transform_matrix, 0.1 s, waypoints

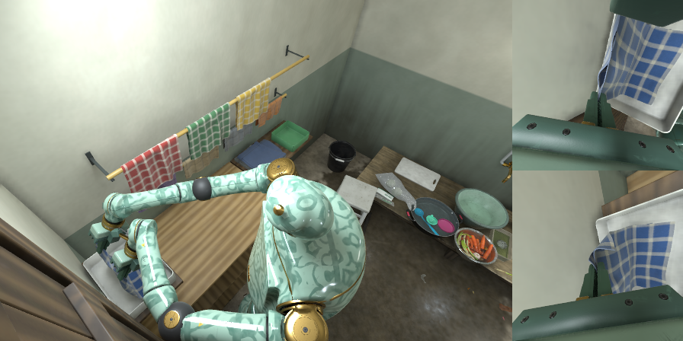R 668 -75 1335, 47 36 -81, -56 -59 -59, 3. L 570 20 1332, 47 35 -81, -56 -59 -58, 3. Base. Camera 170 355 2275, -6 -65 -76, -100 4 4
right matrix: 0.685 -0.556 0.470 0.668 -0.724 -0.588 0.360 -0.075 0.076 -0.587 -0.806 1.335; gripper: 0.003
left matrix: 0.679 -0.563 0.472 0.570 -0.730 -0.589 0.347 0.020 0.083 -0.580 -0.811 1.332; gripper: 0.003
base: 0.000 0.000 0.000

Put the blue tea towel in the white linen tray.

right matrix: 0.685 -0.566 0.459 0.682 -0.724 -0.602 0.337 -0.061 0.086 -0.563 -0.822 1.317; gripper: 0.005
left matrix: 0.676 -0.541 0.500 0.583 -0.733 -0.568 0.376 0.033 0.081 -0.620 -0.780 1.314; gripper: 0.004
